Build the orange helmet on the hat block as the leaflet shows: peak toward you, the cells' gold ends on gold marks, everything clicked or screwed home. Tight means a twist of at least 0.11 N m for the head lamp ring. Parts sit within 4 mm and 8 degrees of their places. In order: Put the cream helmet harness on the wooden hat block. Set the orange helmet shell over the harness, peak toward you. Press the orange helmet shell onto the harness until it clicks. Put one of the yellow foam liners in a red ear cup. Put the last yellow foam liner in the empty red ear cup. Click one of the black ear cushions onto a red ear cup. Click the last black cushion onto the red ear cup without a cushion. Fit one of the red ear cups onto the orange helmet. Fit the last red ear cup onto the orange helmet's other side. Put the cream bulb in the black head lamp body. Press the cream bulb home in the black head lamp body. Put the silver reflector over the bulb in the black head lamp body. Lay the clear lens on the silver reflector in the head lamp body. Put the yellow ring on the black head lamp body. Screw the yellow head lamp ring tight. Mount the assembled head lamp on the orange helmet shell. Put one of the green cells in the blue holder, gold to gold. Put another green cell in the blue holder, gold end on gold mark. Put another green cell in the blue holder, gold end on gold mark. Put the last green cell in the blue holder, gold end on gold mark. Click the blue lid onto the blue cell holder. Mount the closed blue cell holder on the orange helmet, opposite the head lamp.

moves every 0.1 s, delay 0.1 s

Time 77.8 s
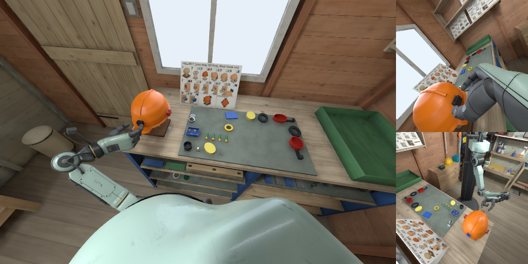C552 R424622355509530595599502490030t520522648i520589650m507552590r487548579e448657268 E464552

R501486508490476497500t500504500
R501486513490475496500t500504500i500495500
R501487515490474495500i500494500
R501487516491474494500t500504500
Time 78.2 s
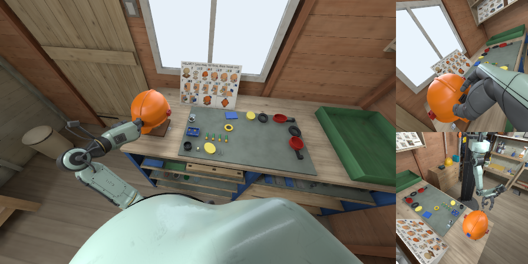C552 R422616359476546586596498528022t520527649i520584650m507552589r487548579e453659267 E464552

R501487516492474493500t500504500i501494500
R500487517492474493500t500504500i501494500
R500488518493474492500t500504500i501494500
R500488518494474491500t500504500i500494500
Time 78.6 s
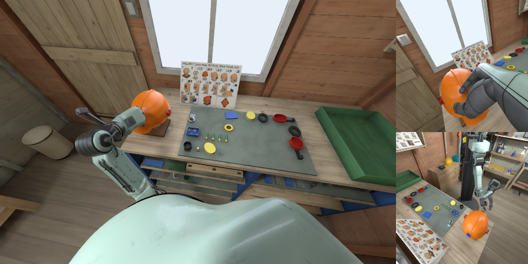C552 R421611365451560564577495564014t520531649i521577650m507552589r487548579e456658276 E464552

R499488518494474490500t500504500i500494500
R499489519495474489500t499504500i500494500
R499489520496474489500t499504500
R498489519497474489500t500504500
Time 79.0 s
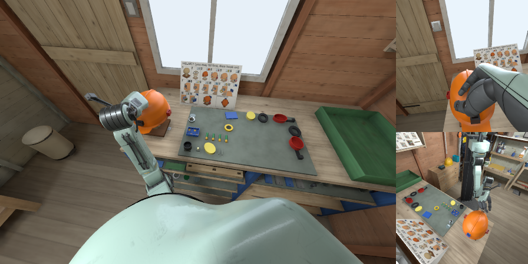C552 R420607372442573536545491589006t519536649i521570651m507552590r487548579e459651292 E464552

R498489519498474489500t500505500i500499500
R497489519500474489500t500505500
R497490519501474489500t500505500
R497490519502475489500t500502499i500497499
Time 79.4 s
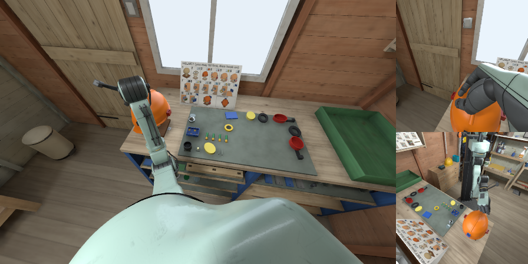C552 R419602379447584512504488599000t519542649i522568651m507552590r487548579e464641309 E464552

R498491517502477490500t501508498i502491497m501500498r500500498
R498492514503481492500t500501500i500500499m501500500r500500501
R498495510502486495500i500503501r500500501
R499497506501492497500m500500501
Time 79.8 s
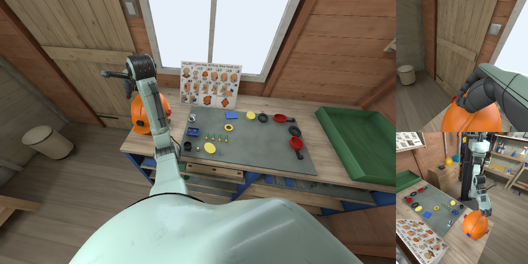C552 R418599385457590500470486594000t520546648i522565649m508552589r487548579e467630320 E464552

R500498503501496499500
hold
hold
hold
hold
